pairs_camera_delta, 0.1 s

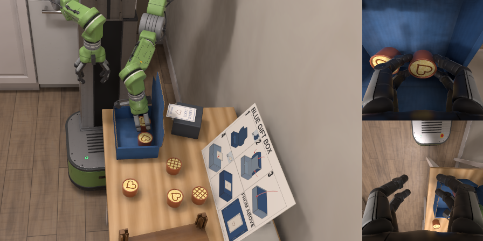R -339 -166 1619, -14 68 72, 96 -7 26, 58, tips 18 -37 147, 18 36 147, -18 36 147, -18 -36 147. L -151 8 1673, 8 66 75, -16 -73 66, 39, tips 19 28 146, 18 -28 146, -18 -29 146, -18 29 146. Base. Camera 1264, 14 -69 -71

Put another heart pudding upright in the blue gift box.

R: position x=+0 y=+0 z=+0 grip=+1 thumb thumb_x=+0 thumb_y=+0 thumb_z=+0 index index_x=+0 index_y=+0 index_z=+0 middle middle_x=+0 middle_y=+0 middle_z=+0 ring ring_x=+0 ring_y=+0 ring_z=+0 | L: position x=-1 y=+6 z=+5 rotation rx=-0.4 ry=+0.0 rz=+0.1 grip=-15 thumb thumb_x=+0 thumb_y=-6 thumb_z=-1 index index_x=+0 index_y=+10 index_z=-2 middle middle_x=+0 middle_y=+13 middle_z=-3 ring ring_x=+0 ring_y=-12 ring_z=-3 | base forward=+0 left=+0 turn_left=+0.0
